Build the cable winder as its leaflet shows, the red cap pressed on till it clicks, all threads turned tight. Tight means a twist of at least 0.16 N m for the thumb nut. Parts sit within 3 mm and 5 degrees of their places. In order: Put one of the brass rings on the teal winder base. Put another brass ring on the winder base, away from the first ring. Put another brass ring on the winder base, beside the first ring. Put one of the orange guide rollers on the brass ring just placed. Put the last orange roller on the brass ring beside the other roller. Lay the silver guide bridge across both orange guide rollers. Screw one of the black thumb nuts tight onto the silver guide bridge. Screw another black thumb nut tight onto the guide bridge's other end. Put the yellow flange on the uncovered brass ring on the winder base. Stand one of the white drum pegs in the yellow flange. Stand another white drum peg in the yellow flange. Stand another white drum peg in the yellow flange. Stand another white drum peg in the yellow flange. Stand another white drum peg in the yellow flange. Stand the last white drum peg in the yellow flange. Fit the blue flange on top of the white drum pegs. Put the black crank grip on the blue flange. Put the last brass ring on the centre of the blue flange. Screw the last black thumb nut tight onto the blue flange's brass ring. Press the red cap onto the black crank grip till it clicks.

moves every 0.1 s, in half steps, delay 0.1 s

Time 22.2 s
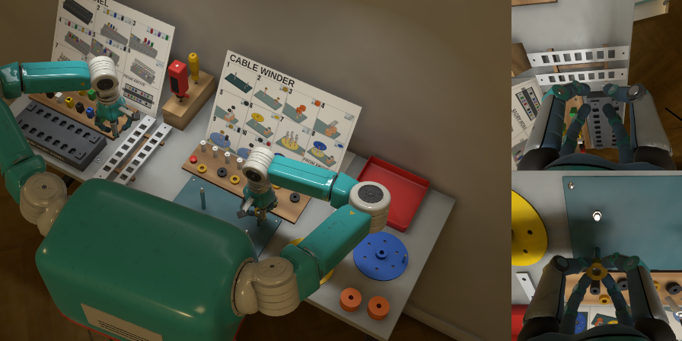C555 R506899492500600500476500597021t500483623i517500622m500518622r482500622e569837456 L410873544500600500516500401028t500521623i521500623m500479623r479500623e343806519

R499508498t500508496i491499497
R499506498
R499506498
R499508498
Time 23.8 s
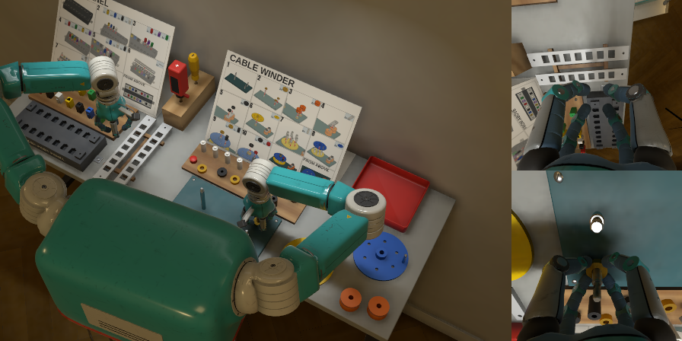C555 R506913492500600500476500597023t500482623i518500623m500519623r481500622e567844455 L410873544500600500516500401028t500521623i521500623m500479623r479500623e343806519

Rt500497500i503500500m500503500r497500500
Rt500496500i504500500m500505500r496500500
Rt500495500i505500500m500506500r495500500
Rm500506501
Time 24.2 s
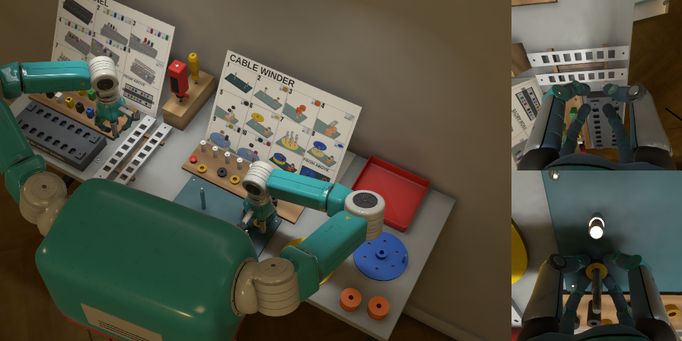C555 R506913492500600500476500597031t500478623i522500622m500522622r478500622e567845455 L410873544500600500516500401028t500521623i521500623m500479623r479500623e343806519

R500484500i504500501m500506501
R500462500m500505501r499500501
R500438500m500501501
R499418498m500499500
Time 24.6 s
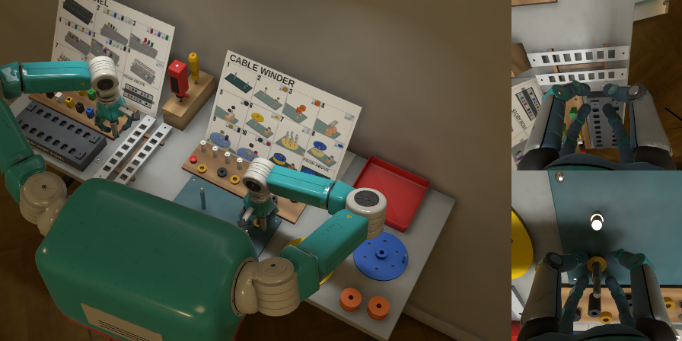C555 R506906492500600500476500597038t500476623i525500623m500527623r475500623e568841455 L410873544500600500516500401028t500521623i521500623m500479623r479500623e343806519

R506420511t500499500r499500500
R514446533
R527476561
R536498583
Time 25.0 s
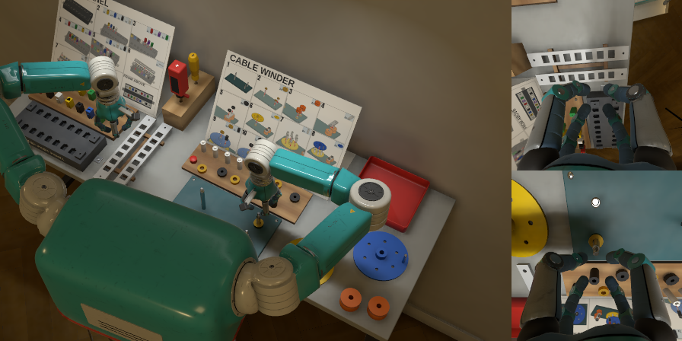C555 R510895500500600500476500597038t500475623i525500623m500526623r474500623e568834457 L410873544500600500516500401028t500521623i521500623m500479623r479500623e343806519

R539512592
R540520594501500502500
R535522584e467510527
R528524562e471508523
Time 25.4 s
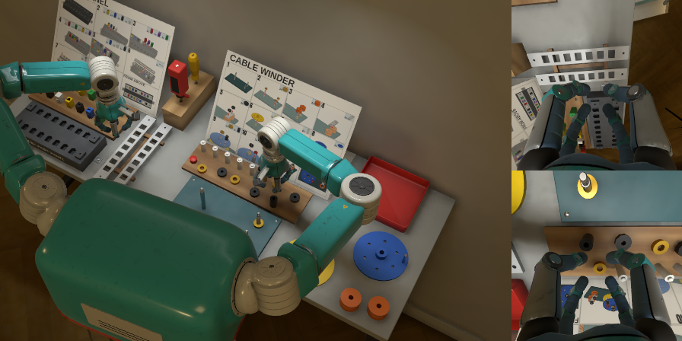C555 R518899520499600499476500597038t500475623i525500623m500526623r474500623e562836462 L410873544500600500516500401028t500521623i521500623m500479623r479500623e343806519

R517520539
R508510514
hold
hold
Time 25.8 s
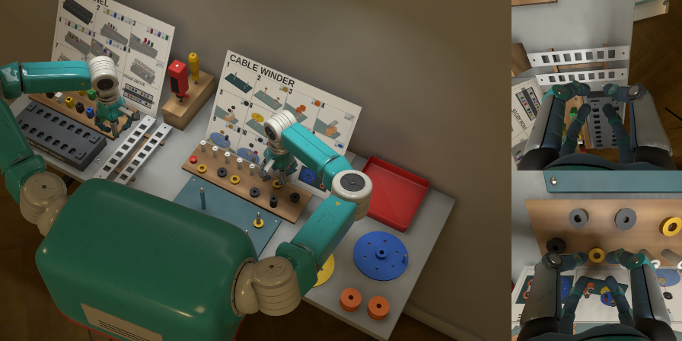C555 R521902525500600500476500597038t500475623i525500623m500526623r474500623e559837464 L410873544500600500516500401028t500521623i521500623m500479623r479500623e343806519

hold
R500520500
R498544501t500503501i495500500m500496500r504500500
R498552501t500504501m500495500r505500500
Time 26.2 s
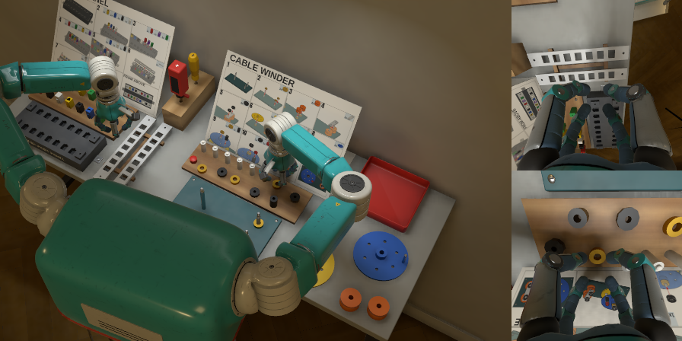C555 R521907525500600500476500597037t500475623i525500623m500525623r475500623e558840464 L410873544500600500516500401028t500521623i521500623m500479623r479500623e343806519

R499544498t500504500i494500500m500495500
R501526497t500506500i495500500m500495500r505500500
Rt500502499i498500499m500498499r502500499
R499498498t500505498i493500497m500493497r507500497
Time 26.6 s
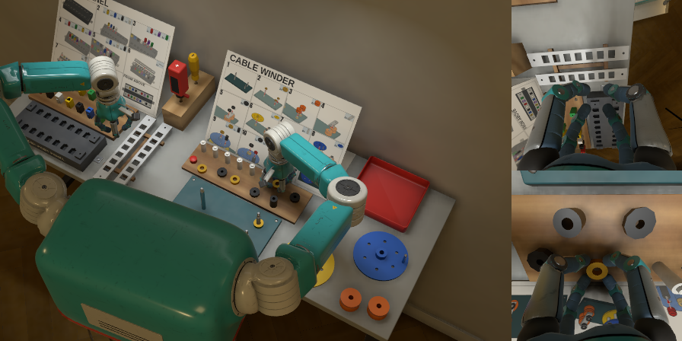C555 R521913525500600500476500597026t500481623i519500623m500520623r480500623e557844464 L410873544500600500516500401028t500521623i521500623m500479623r479500623e343806519

Rt500508496i488500494m500488495r511500495
R499494498t500509496i486500494m500487494r513500494
R499472498i488500495m500488495r512500495
R497446499
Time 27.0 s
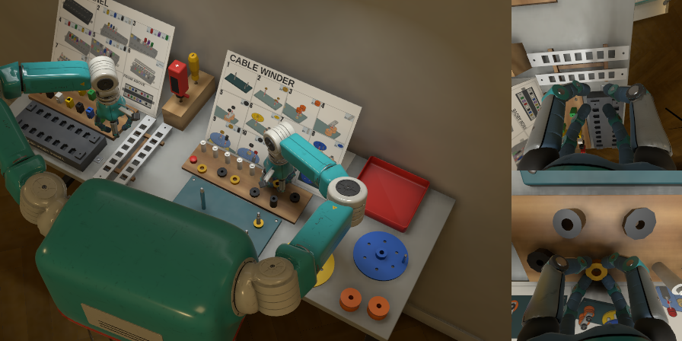C555 R521911525500600500476500597022t500482622i517500622m500518622r482500622e558843464 L410873544500600500516500401028t500521623i521500623m500479623r479500623e343806519

R484432495
R465428487e500460509
R437438477500502500500
R414452468500504500500
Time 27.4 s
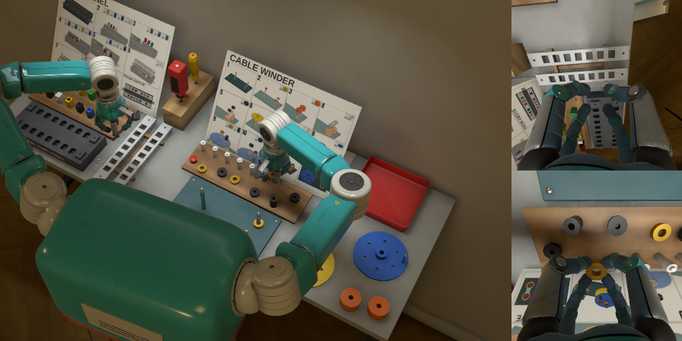C555 R513897523500600500477499597022t500482622i517500622m500518622r482500622e558835465 L410873544500600500516500401028t500521623i521500623m500479623r479500623e343806519

R403462464500506500500
R402464463500506500500
R400466464500506500500
R399468462500506500500
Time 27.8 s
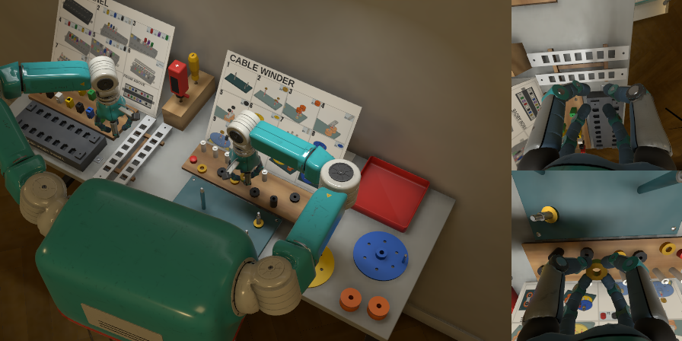C555 R491890515500600501481499598022t500482622i517500622m500518622r482500622e550833471 L410873544500600500516500401028t500521623i521500623m500479623r479500623e343806519

R400468464
R406472465498504501500e438486528
R422484470e445492521
R444496476e459500513
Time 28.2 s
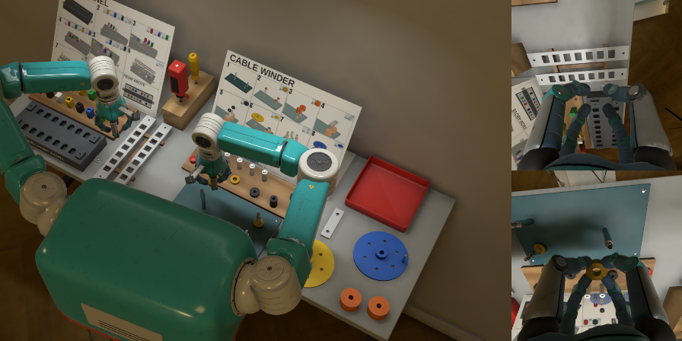C555 R471885507500600500484500599022t500482622i517500622m500518622r482500622e537831476 L410873544500600500516500401028t500521623i521500623m500479623r479500623e343806519

R470500487e479502507
hold
hold
hold
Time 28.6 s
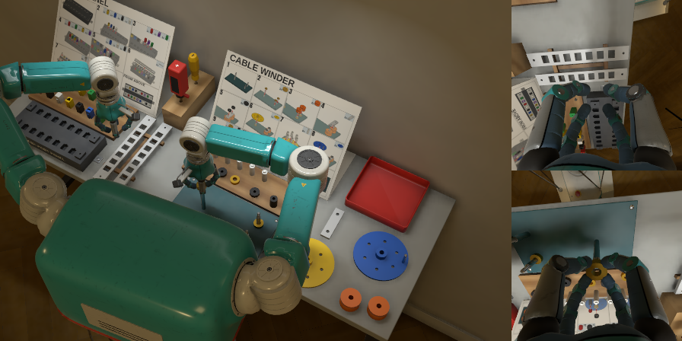C555 R468886506500600500484500599022t500482622i517500622m500518622r482500622e535831477 L410873544500600500516500401028t500521623i521500623m500479623r479500623e343806519

R499498498
R499504498
R499508498
R499508498
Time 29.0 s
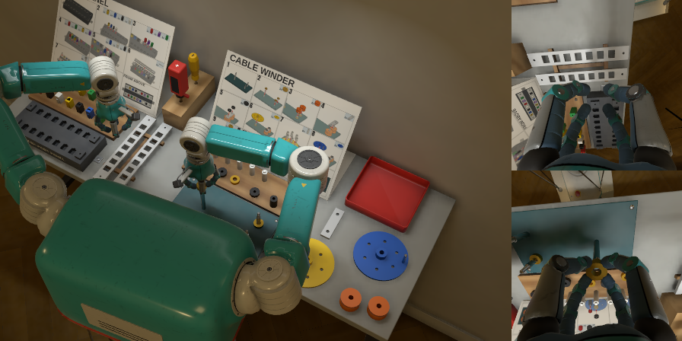C555 R468887506500600500484500599022t500482622i517500622m500518622r482500622e535831477 L410873544500600500516500401028t500521623i521500623m500479623r479500623e343806519

R499508498
R499508498
R500508500
R500508500
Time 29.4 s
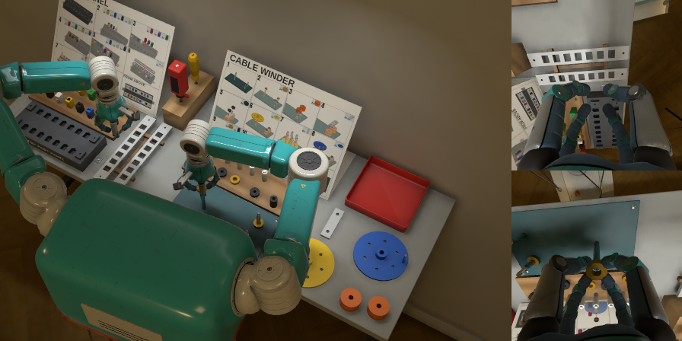C555 R468889506500600500484500599022t500482622i517500622m500518622r482500622e535833477 L410873544500600500516500401028t500521623i521500623m500479623r479500623e343806519

R499508498
R501508497
R501508497
R499506498
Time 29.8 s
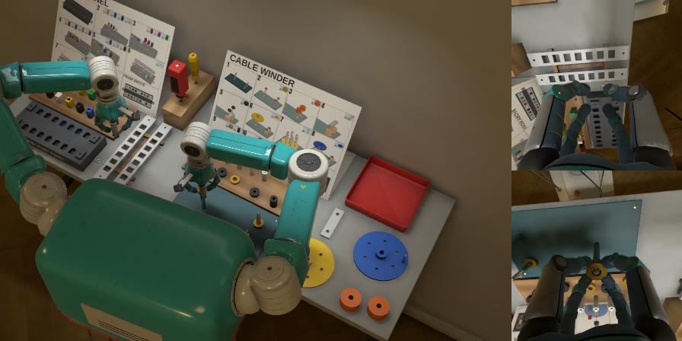C555 R468892506500600500484500599022t500482622i517500622m500518622r482500622e535834477 L410873544500600500516500401028t500521623i521500623m500479623r479500623e343806519

hold
hold
R499520498
R501542497
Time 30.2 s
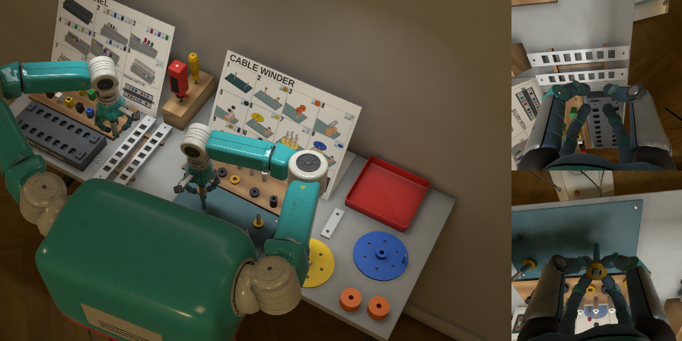C555 R468894506500600500484500599022t500482622i517500622m500518622r482500622e534836477 L410873544500600500516500401028t500521623i521500623m500479623r479500623e343806519

R501554497
R500558500t500506498i491500496m500492497r508500497
R499552498t500502499i497500499m500497499r503500499
R499540498502500499500t500499500i501500500m500501500r499500500
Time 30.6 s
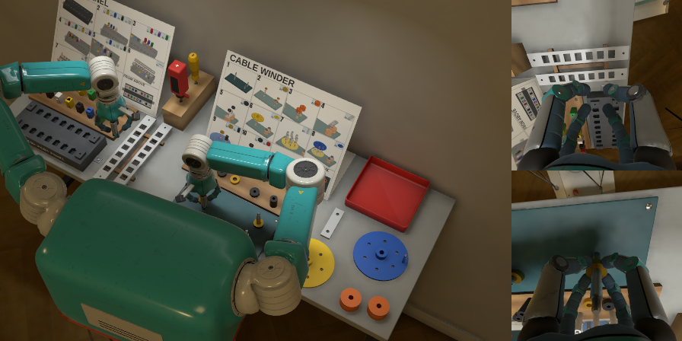C555 R468907506500600500484500599022t500482622i517500622m500518622r481500622e533843475 L410873544500600500516500401028t500521623i521500623m500479623r479500623e343806519

R499520498t500498500i502500500m500502500r498500500
Rt500497500i503500500m500503500r497500500
Rt500496500i503500500m500503500r497500500
Ri505500500m500503500
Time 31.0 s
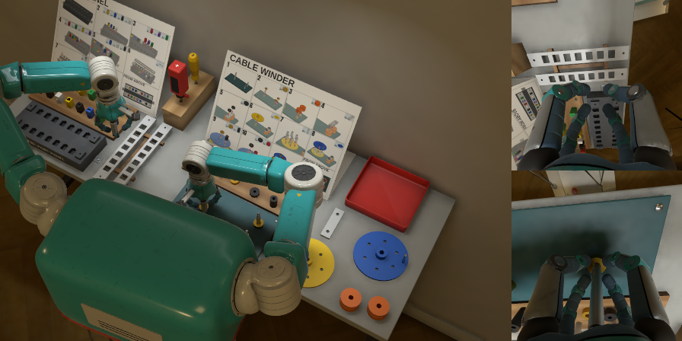C555 R468909506500600500484500599028t500479622i520500623m500521622r479500622e533844475 L410873544500600500516500401028t500521623i521500623m500479623r479500623e343806519

R499498498t500497500m500503500r497500500
R499486498i504500500m500503500
R499464498t500498501r498500501
R500434500m500502501
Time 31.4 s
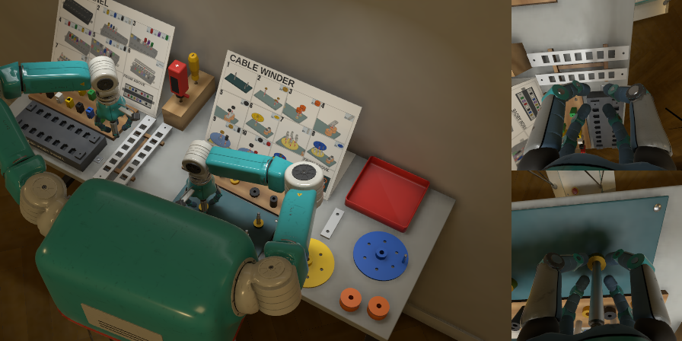C555 R468906506500600500484500599034t500476623i524500623m500524623r476500622e533843475 L410873544500600500516500401028t500521623i521500623m500479623r479500623e343806519

R500408500e505448509
R500400500t500499500r499500500e508438507
R503410501m500501500
R511438512
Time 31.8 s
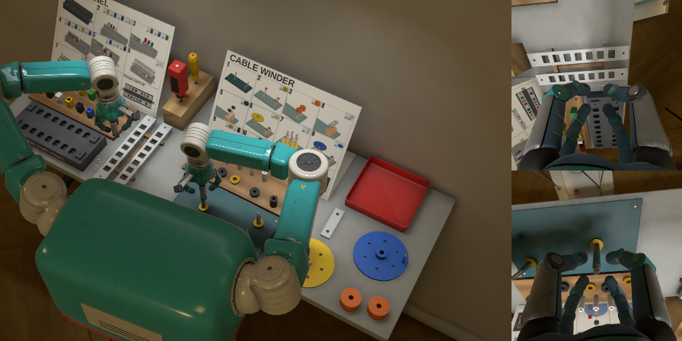C555 R468887506500600501484499599037t500475623i525500623m500525623r475500623e535831477 L410873544500600500516500401028t500521623i521500623m500479623r479500623e343806519

R531478531
R548512549
R558540559
R563554564
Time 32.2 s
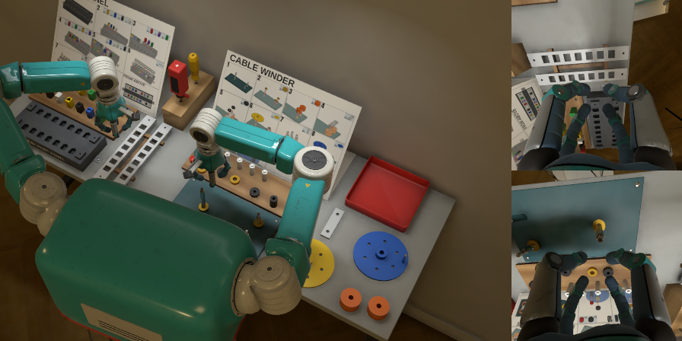C555 R477888516500600500484500599038t500474623i525500623m500526623r475500623e538832476 L410873544500600500516500401028t500521623i521500623m500479623r479500623e343806519

R563560564
R552558553
R536554537
R521542521
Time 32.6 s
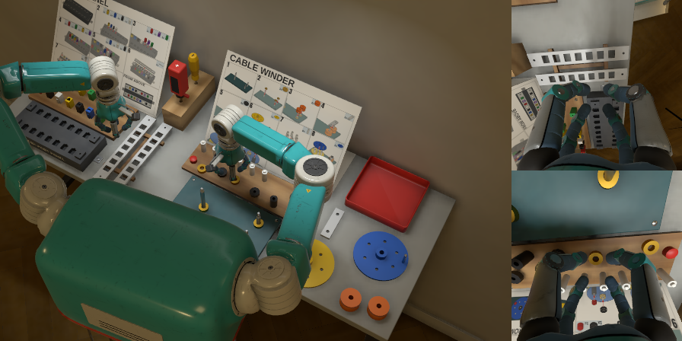C555 R489901528500600500484500599038t500474623i525500623m500526623r475500623e538839475 L410873544500600500516500401028t500521623i521500623m500479623r479500623e343806519

R508518507
hold
hold
hold
hold
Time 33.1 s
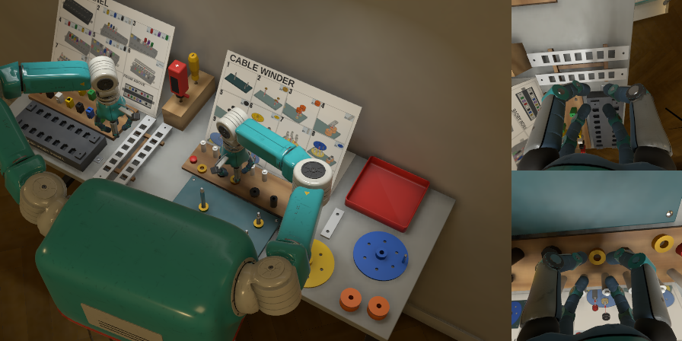C555 R490904529500600501484499599038t500474623i525500623m500526623r475500623e538840475 L410873544500600500516500401028t500521623i521500623m500479623r479500623e343806519

hold
R497496499
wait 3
R499516498
R499534498t500504500i497500500m500496500r504500500
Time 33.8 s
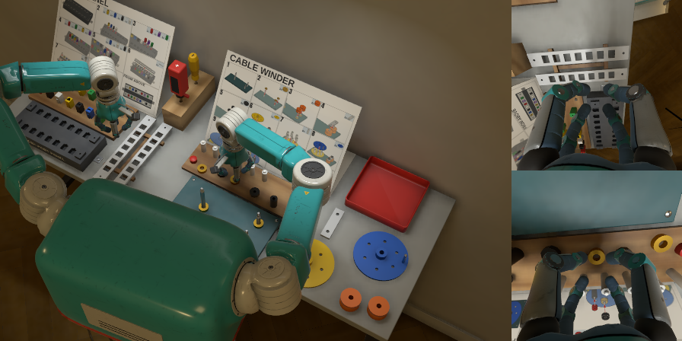C555 R490904529500600501484499599038t500474623i525500623m500526623r475500623e537841475 L410873544500600500516500401028t500521623i521500623m500479623r479500623e343806519

R501540497t500505500i496500500m500495500r505500500
R501536497t500505500m500495500
R499520498t500505500i496500500m500495500r505500500
R499504498t500504500i496500500m500495500r504500500
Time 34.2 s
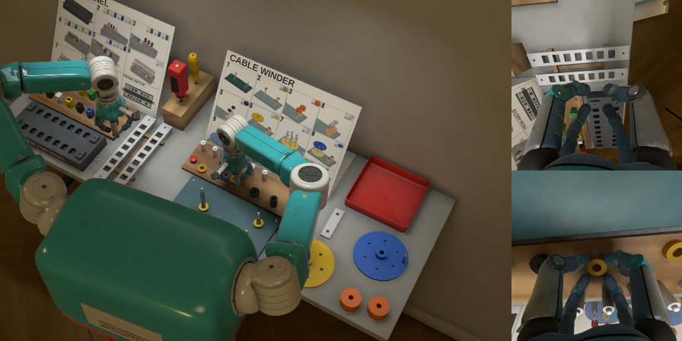C555 R490913529500600500484500599029t500479623i522500623m500522623r479500623e536845474 L410873544500600500516500401028t500521623i521500623m500479623r479500623e343806519

Rt500501500i499500500m500498500r502500500
Rt500504498i494500498m500493497r507500497
R499492498t500506497i492500497m500491496r509500496
R499472498r508500496e505480504
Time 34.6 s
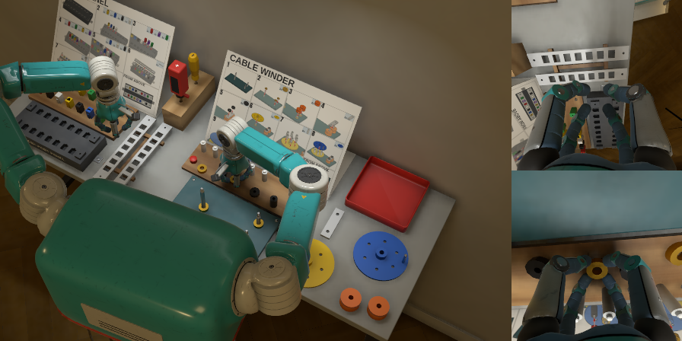C555 R490913529500600501484499599023t500482623i519500623m500519623r482500623e536845474 L410873544500600500516500401028t500521623i521500623m500479623r479500623e343806519

R501448493t500507497i492500496m500491496r508500496
R506440469i491500496m500490496r509500496
R507446439500498500500
R514458413500496500500t500507497i491500496m500489495r510500496
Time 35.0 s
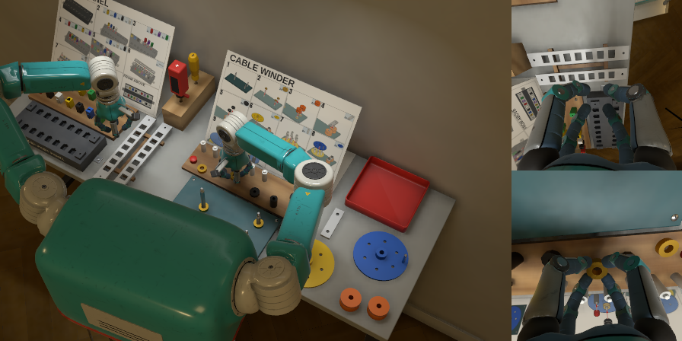C555 R491903525500600501484499599022t500482623i518500622m500518623r483500622e544839473 L410873544500600500516500401028t500521623i521500623m500479623r479500623e343806519

R517472397499494498500t500508497i489500496m500488495r511500496
R517478390497494499500t500509496i489500495m500488494r511500495e567488463
R518480387498494501500e561488462
R517482386498494501500t500508496m500488495e556492460
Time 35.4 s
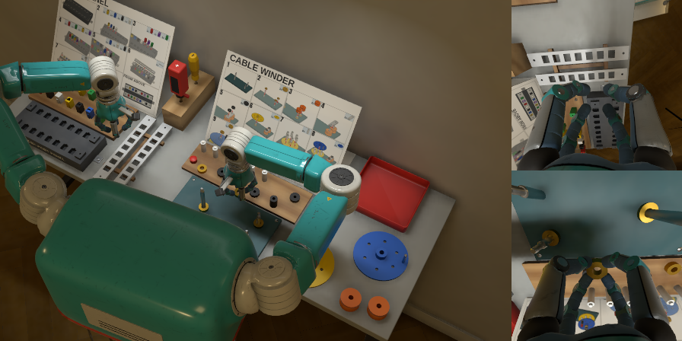C555 R494897503500600501479499598021t500483623i518500622m500518623r483500622e558836465 L410873544500600500516500401028t500521623i521500623m500479623r479500623e343806519

R516484388500494500500t500507497i490500496m500489496r510500496e548494462
R513492408
R510500431497498499500
R505502463i491500496m500490495r509500496
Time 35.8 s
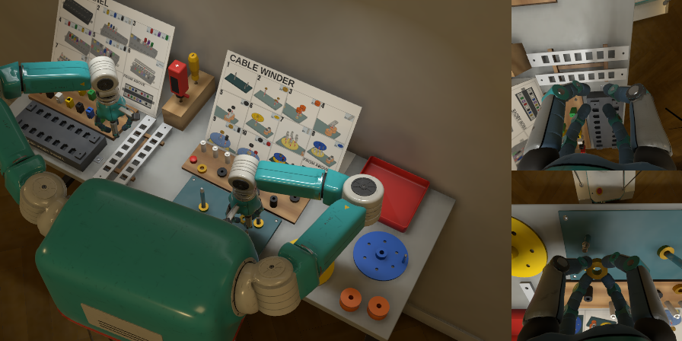C555 R498895481500600501476499597022t500483623i518500622m500518623r483500623e567836458 L410873544500600500516500401028t500521623i521500623m500479623r479500623e343806519

Rt500506497
Ri492500497m500491496r508500497
hold
hold
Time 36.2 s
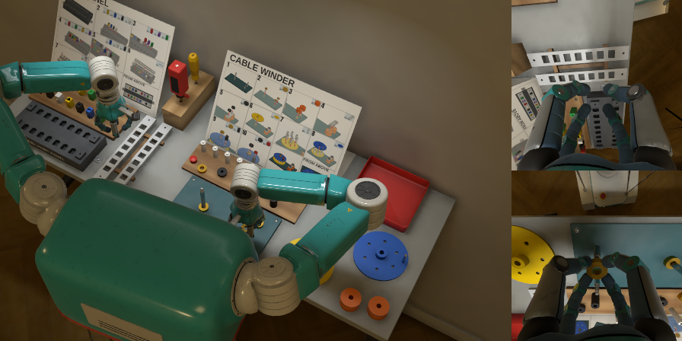C555 R498896478500600500476500597022t500482623i518500622m500518623r483500623e567836457 L410873544500600500516500401028t500521623i521500623m500479623r479500623e343806519

hold
R499500498
R500504500
R500506500
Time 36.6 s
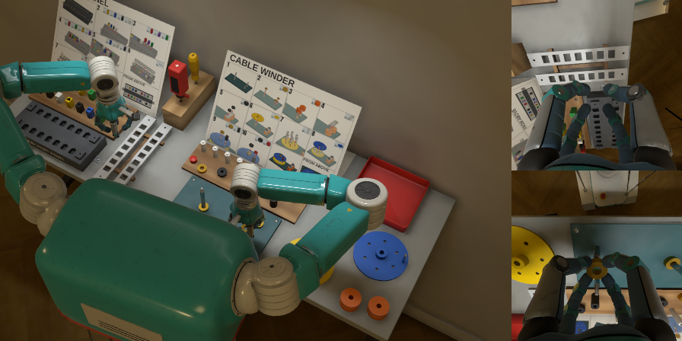C555 R498897478500600500476500597022t500482623i518500623m500518623r483500623e567836457 L410873544500600500516500401028t500521623i521500623m500479623r479500623e343806519

R500508500
R499508498
R499508498
R499508498
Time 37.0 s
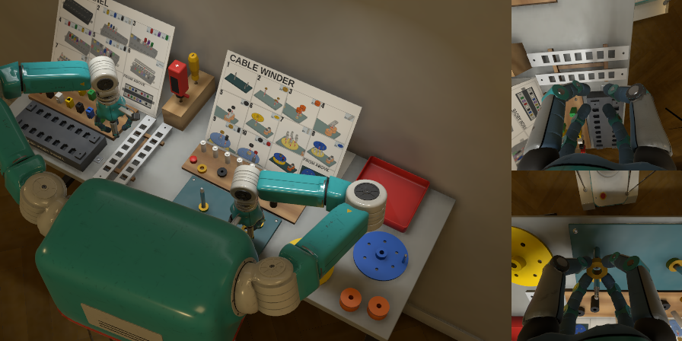C555 R498899478500600500476500597022t500482623i518500623m500518623r483500623e567838457 L410873544500600500516500401028t500521623i521500623m500479623r479500623e343806519

R499508498
R499506498
R499506498
R499508498
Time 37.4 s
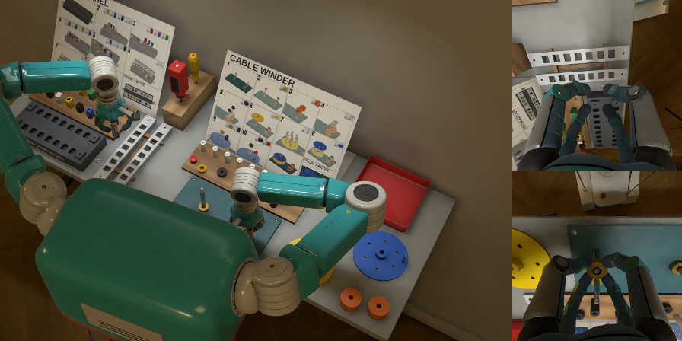C555 R498901478500600500476500597022t500482623i518500623m500518623r483500623e567839457 L410873544500600500516500401028t500521623i521500623m500479623r479500623e343806519

R499508498
R499508498
R499508498
R502506499
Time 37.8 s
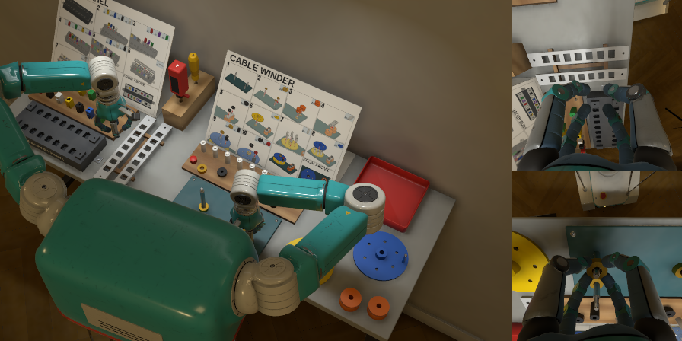C555 R498903478500600500476500597022t500483623i518500623m500518623r483500623e567841457 L410873544500600500516500401028t500521623i521500623m500479623r479500623e343806519

hold
R499498498
hold
hold
R499516498
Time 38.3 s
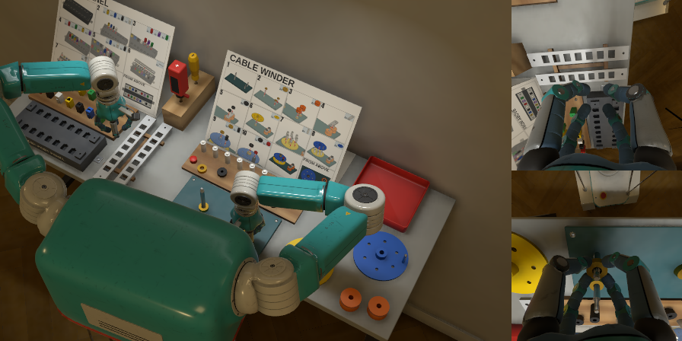C555 R498904478500600500476500597022t500482623i518500623m500518623r483500623e567841457 L410873544500600500516500401028t500521623i521500623m500479623r479500623e343806519

R499536498t500504498i494499497m501493497r506499497
R499540498t500501499i498500499m500498499r502500499
R499532498t500499500i501500500m500501500r499500500
R499518498t500498500i502500500m500502500r498500500
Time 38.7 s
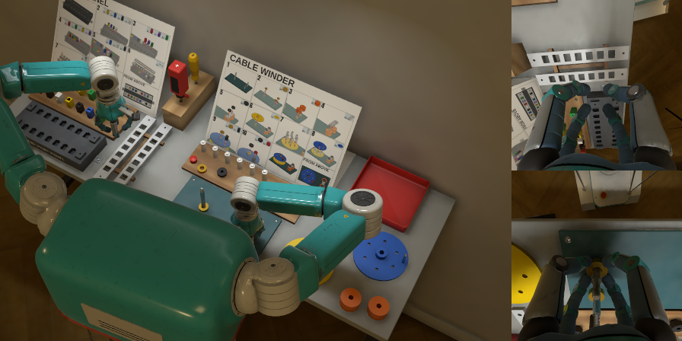C555 R498912478500600500476500597024t500481623i519500623m500519623r482500623e566846456 L410873544500600500516500401028t500521623i521500623m500479623r479500623e343806519

Rt500497500i503500500m500503500r497500500
Rt500496500i504500500m500504500r496500500
Rt500495500i504500500m500505500r495500500
Ri504500500
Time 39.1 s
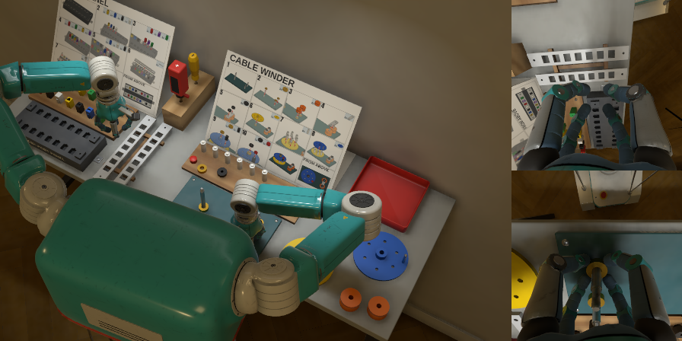C555 R498913478500600500476500597032t500477623i522500623m500523623r478500623e566846456 L410873544500600500516500401028t500521623i521500623m500479623r479500623e343806519

R502484499r497500500
R502462499
R499438498
R499418498
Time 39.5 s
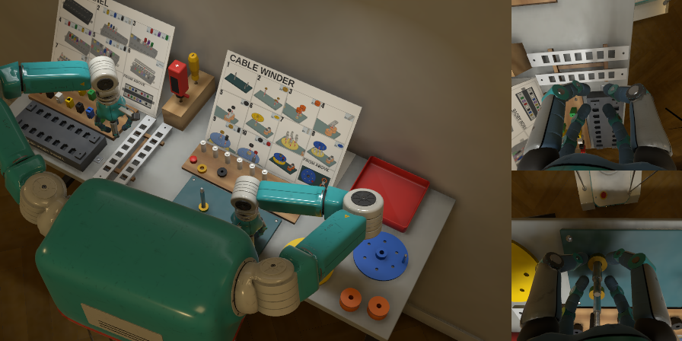C555 R498906478500600500476500597036t500475623i525500623m500525623r475500623e567842456 L410873544500600500516500401028t500521623i521500623m500479623r479500623e343806519

R513424491t500491500i509500500m500509500r491500500
R537448475t500486500i514500500m500514500r486500500
R563472456e555468442
R579494445t500493500m500508500r492500500e567474418
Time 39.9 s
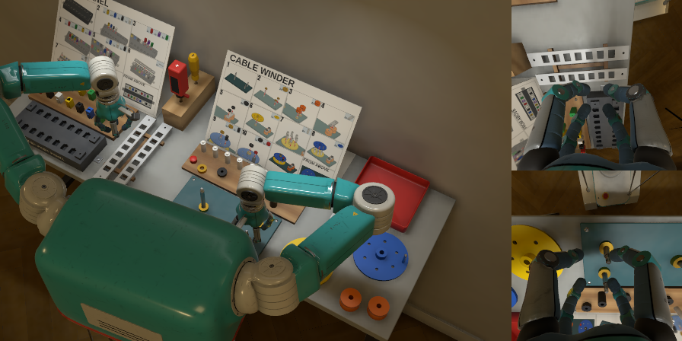C555 R506894473500600500476500597058t500464623i535500623m500535623r465500623e574834450 L410873544500600500516500401028t500521623i521500623m500479623r479500623e343806519

R585506442i503500500
R584510445
R588510452
R591510459
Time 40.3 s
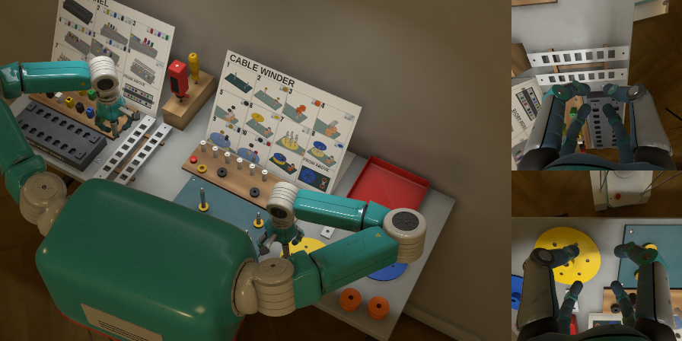C555 R525896462500600500476500597063t500462623i538500623m500538623r462500623e587829427 L410873544500600500516500401028t500521623i521500623m500479623r479500623e343806519

R596510459
R595510452
R589508442
R586508432
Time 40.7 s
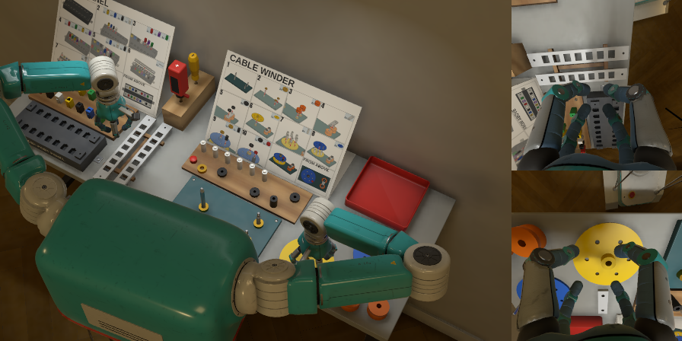C555 R545899452500600500476500597063t500462623i538500623m500538623r462500623e591821401 L410873544500600500516500401028t500521623i521500623m500479623r479500623e343806519

R577510428
R569510430
R558512443
R549518457
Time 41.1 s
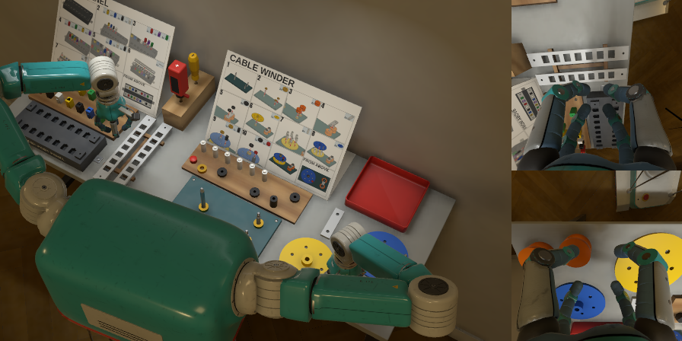C555 R561902438500600501476499597063t500462623i538500623m500538623r462500623e587811381 L410873544500600500516500401028t500521623i521500623m500479623r479500623e343806519

R536516474
R515506490
hold
hold
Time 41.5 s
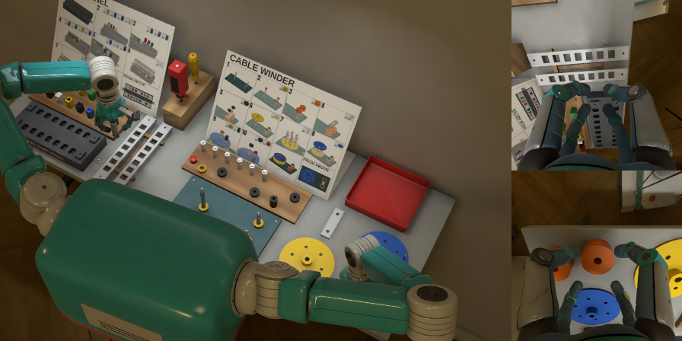C555 R565904434500600500476500597063t500462623i538500623m500538623r462500623e586809378 L410873544500600500516500401028t500521623i521500623m500479623r479500623e343806519

hold
hold
R500500500
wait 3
R498512501
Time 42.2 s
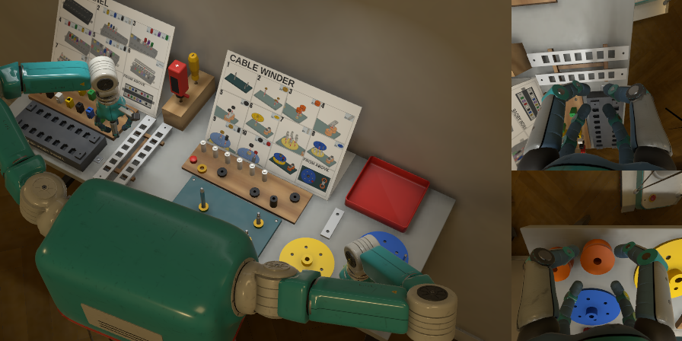C555 R565905435500600500476500597063t500462623i538500623m500538623r462500623e586809378 L410873544500600500516500401028t500521623i521500623m500479623r479500623e343806519

R496528502t500504500i496500500m500496500r504500500
R498534501t500505500i495500500m500495500r505500500
R500530500m500495500r505500500
R500516500t500505500i496500500m500495500r505500500
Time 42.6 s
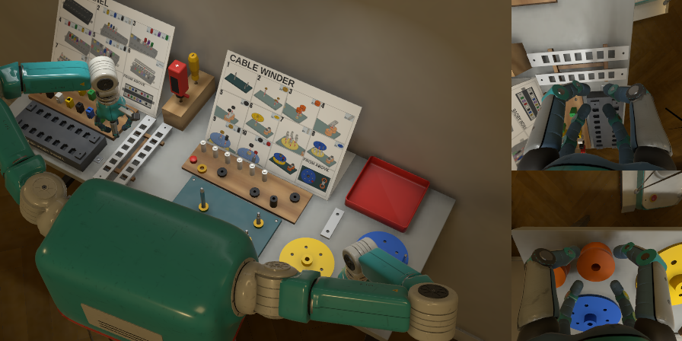C555 R565911435500600500476500597056t500465623i535500623m500535623r465500623e588814382 L410873544500600500516500401028t500521623i521500623m500479623r479500623e343806519

Rt500505500i496500500m500495500r505500500
Ri496500500
Ri496500499m500495498r505500498
R499494498t500508498i489500497m500487496r513500496
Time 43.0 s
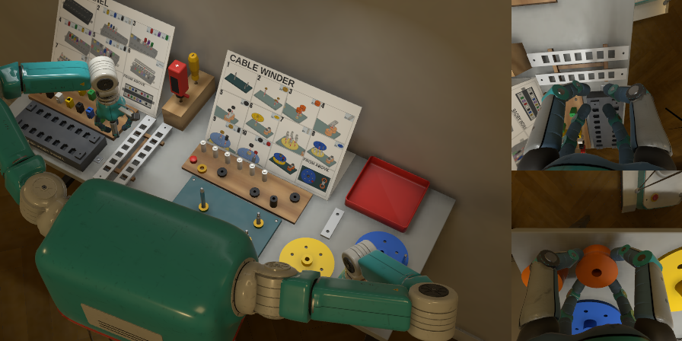C555 R565912435500600500476500597050t500468623i532500623m500532623r468500623e588814382 L410873544500600500516500401028t500521623i521500623m500479623r479500623e343806519

R499472498t500513495i482500493m500480492r520500492
R496450502i482500494m500482494r518500494
R481442511t500511496i484500495r517500494
R463446525
